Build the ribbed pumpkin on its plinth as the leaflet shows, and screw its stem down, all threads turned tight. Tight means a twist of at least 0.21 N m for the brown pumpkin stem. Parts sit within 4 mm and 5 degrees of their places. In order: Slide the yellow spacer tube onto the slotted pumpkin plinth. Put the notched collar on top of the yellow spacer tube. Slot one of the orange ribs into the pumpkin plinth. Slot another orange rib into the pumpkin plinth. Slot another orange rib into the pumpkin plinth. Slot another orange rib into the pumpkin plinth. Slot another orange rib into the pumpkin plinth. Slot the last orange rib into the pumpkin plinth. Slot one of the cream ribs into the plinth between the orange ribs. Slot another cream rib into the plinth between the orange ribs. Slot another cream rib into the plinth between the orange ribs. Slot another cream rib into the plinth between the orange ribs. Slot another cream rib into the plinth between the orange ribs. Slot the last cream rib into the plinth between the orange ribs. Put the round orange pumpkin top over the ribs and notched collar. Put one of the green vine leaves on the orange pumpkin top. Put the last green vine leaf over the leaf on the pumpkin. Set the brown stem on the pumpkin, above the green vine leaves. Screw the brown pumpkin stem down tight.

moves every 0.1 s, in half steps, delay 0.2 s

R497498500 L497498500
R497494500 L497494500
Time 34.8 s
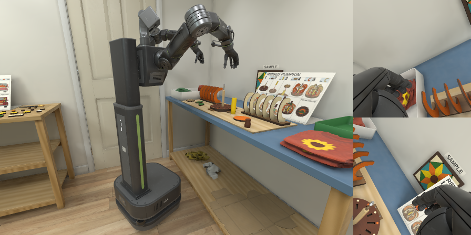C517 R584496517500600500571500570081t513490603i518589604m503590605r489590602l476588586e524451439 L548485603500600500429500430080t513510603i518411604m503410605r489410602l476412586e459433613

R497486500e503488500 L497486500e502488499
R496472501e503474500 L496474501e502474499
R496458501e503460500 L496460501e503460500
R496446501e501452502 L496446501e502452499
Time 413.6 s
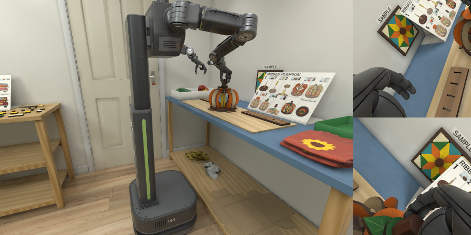C517 R585521539500600500589500546024t510520604i521557605m505557605r491536547l482535543e583454458 L553507621500600500403500522058t513496605i520426605m505425605r491466555l482467550e460441628

Rt502492500i500508500m500509500r500498502l500500502
Rt502492500i500507500r500498505l500498504
Rt502495500m500505500r500499504l500499503
Rt501499500r500500503l501498504
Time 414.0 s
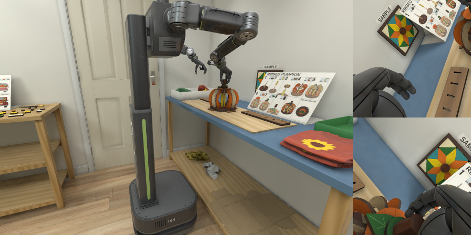C517 R584522539500600500585500553035t511515604i521563605m506563605r491535548l482535544e583453456 L553507621500600500403500522058t513496605i520426605m505425605r491466555l482467550e460441628

R500490497r500500502l501499503e501490504
R500474497e503478500
R499448498r500500502e505464496
R498422497l500500501e505444494
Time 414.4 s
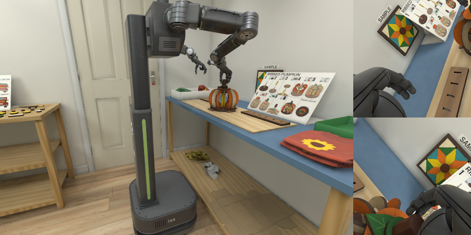C517 R584521539500600500585500553041t513513604i520566605m506566605r492534552l482533548e583453456 L553507621500600500403500522058t513496605i520426605m505425605r491466555l482467550e460441628

R505410481r500500502l500500501e504424482 Le503500500
R517412454500502500500e500422452
R529436420500504500500e494442421
R539464391500506500500r500500501e488470390
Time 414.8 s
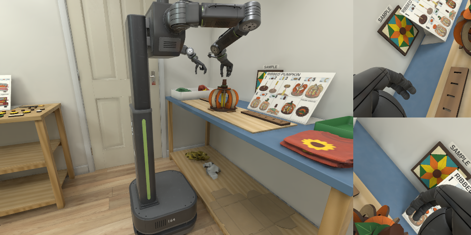C517 R585508537500600500585500553041t513513604i520566605m506566605r492534554l482533550e584444455 L553507621500600500403500522058t513496605i520426605m505425605r491466555l482467550e460441628

R547486375498508501500e480490376
R549496368498508501500
R549502371498508501500
R546500376500508500500
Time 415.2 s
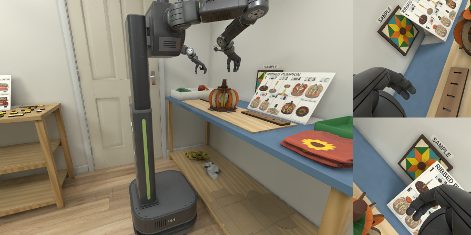C517 R592501519500600500587500550041t513513604i520566605m506566605r492534555l482533550e582436437 L553507621500600500403500522058t513496605i520426605m505425605r491466555l482467550e460441628

R539500397
R528500422500504500500
R516500452
hold
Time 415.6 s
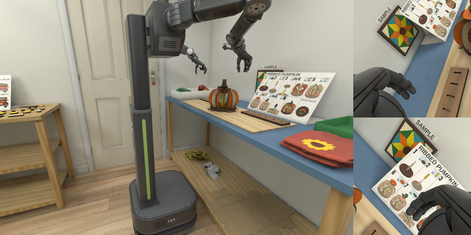C517 R600502498500600501589500546041t513513604i520566605m506566605r492534555l482533550e573438415 L553507621500600500403500522058t513496605i520426605m505425605r491466555l482467550e460441628

hold
hold
hold
hold
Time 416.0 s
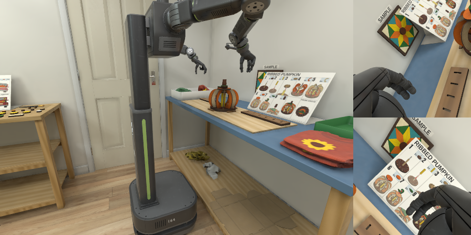C517 R601502494500600500589500546041t513513604i520566605m506566605r492534555l482533550e570438410 L553507621500600500403500522058t513496605i520426605m505425605r491466555l482467550e460441628

hold
hold
hold
hold
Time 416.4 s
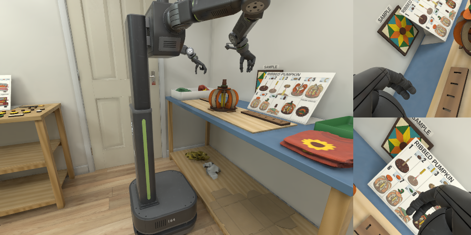C517 R601502494500600500589500545041t513513604i520566605m506566605r492534555l482533550e570438410 L553507621500600500403500522058t513496605i520426605m505425605r491466555l482467550e460441628

hold
hold
hold
hold
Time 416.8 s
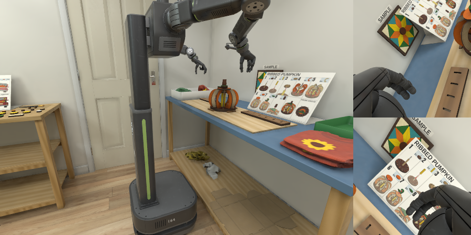C517 R601502494500600500589500545041t513513604i520566605m506566605r492534555l482533550e570438410 L553507621500600500403500522058t513496605i520426605m505425605r491466555l482467550e460441628

done
